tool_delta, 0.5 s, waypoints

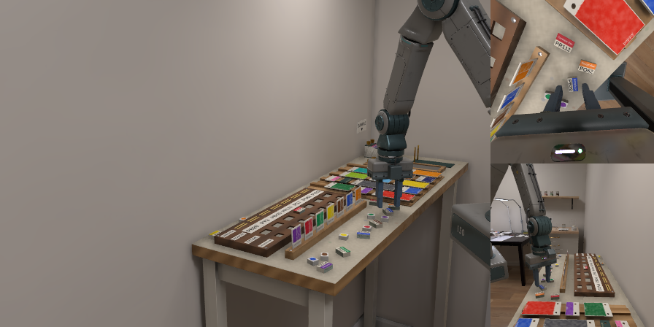R 380 477 1370, 0 100 -1, 99 0 11, 38. Base. Camera 491, -1 25 97, 100 2 0

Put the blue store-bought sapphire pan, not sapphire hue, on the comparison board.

R502502509500500500495 B500500500
